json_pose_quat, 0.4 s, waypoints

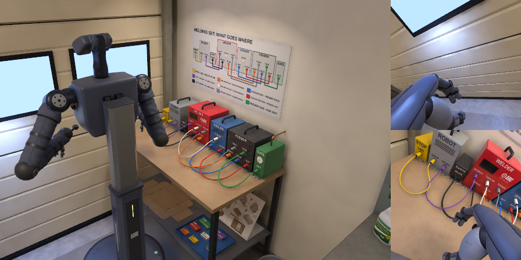R 282 -389 981, 14 11 -98, -6 -99 -12, 62, tips 14 8 124, 24 85 126, 6 86 125, -10 40 66, -22 39 59. L 290 200 987, 16 -11 -98, -87 -49 -9, 23, tips 15 -28 124, 23 -66 125, 6 -66 125, -10 -40 66, -21 -39 59. Base. Camera -1398 636 1938, 68 -59 -44, -64 -76 3
{"right": {"position": [0.282, -0.389, 0.981], "rotation": [0.059, -0.995, 0.036, -0.067], "gripper": 0.062, "thumb": [0.014, 0.008, 0.124], "index": [0.024, 0.085, 0.126], "middle": [0.006, 0.086, 0.125], "ring": [-0.010, 0.040, 0.066], "little": [-0.022, 0.039, 0.059]}, "left": {"position": [0.290, 0.200, 0.987], "rotation": [0.006, 0.858, -0.504, 0.096], "gripper": 0.023, "thumb": [0.015, -0.028, 0.124], "index": [0.023, -0.066, 0.125], "middle": [0.006, -0.066, 0.125], "ring": [-0.010, -0.040, 0.066], "little": [-0.021, -0.039, 0.059]}, "base": [0.000, 0.000, 0.000]}

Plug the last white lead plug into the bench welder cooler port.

{"right": {"position": [0.313, -0.315, 0.983], "rotation": [0.036, -0.980, -0.183, -0.069], "index": [0.024, 0.086, 0.126], "little": [-0.021, 0.039, 0.059]}, "left": {"gripper": 0.024, "little": [-0.022, -0.039, 0.059]}}
